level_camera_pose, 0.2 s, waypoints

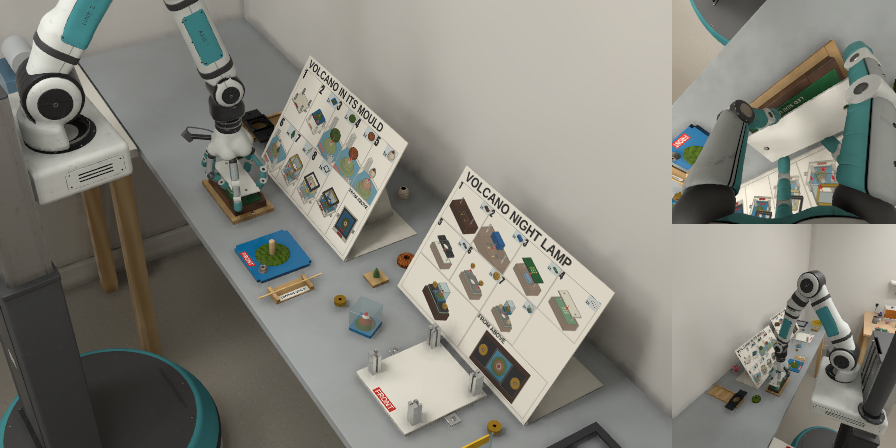R -231 1273 1684, 1 100 0, 88 -1 48, 78, tips 0 -21 145, 96 -31 141, 35 48 146, -35 48 146, -95 -31 141. Base. Camera 2196, 0 64 77, 100 0 0
R442818671501600500588499548078t500500500i500500500m500500500r500500500l500500500 B500500500

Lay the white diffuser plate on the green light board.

R442818671501600499588500548063t500509496m499493500r502492500
